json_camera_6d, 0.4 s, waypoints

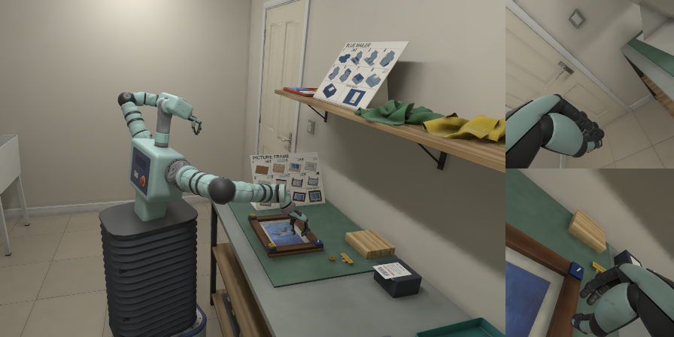R 192 270 1406, -5 94 33, 99 8 -7, 22, tips 13 22 105, 20 56 106, 6 57 105. L -343 -215 2039, -5 94 33, -83 15 -54, 0, tips 12 -36 104, 20 -41 105, 6 -43 105. Base. Camera 1635, 5 -94 -33
{"right": {"position": [0.192, 0.270, 1.406], "rotation": [0.089, -0.322, 0.942, 0.995, 0.076, -0.068], "gripper": 0.022, "thumb": [0.013, 0.022, 0.105], "index": [0.020, 0.056, 0.106], "middle": [0.006, 0.057, 0.105]}, "left": {"position": [-0.343, -0.215, 2.039], "rotation": [0.560, 0.298, -0.773, -0.827, 0.150, -0.542], "gripper": 0.000, "thumb": [0.012, -0.036, 0.104], "index": [0.020, -0.041, 0.105], "middle": [0.006, -0.043, 0.105]}, "base": [0.000, 0.000, 0.000]}

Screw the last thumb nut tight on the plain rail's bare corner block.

{"right": {"position": [0.192, 0.269, 1.407], "rotation": [0.089, -0.321, 0.943, 0.995, 0.076, -0.068], "gripper": 0.022, "thumb": [0.013, 0.022, 0.105], "index": [0.020, 0.057, 0.106], "middle": [0.005, 0.056, 0.105]}, "left": {"position": [-0.343, -0.215, 2.041], "rotation": [0.560, 0.297, -0.773, -0.827, 0.149, -0.542], "gripper": 0.000, "thumb": [0.012, -0.039, 0.103], "index": [0.019, -0.040, 0.105], "middle": [0.006, -0.041, 0.104]}, "base": [-0.018, -0.090, 0.071]}
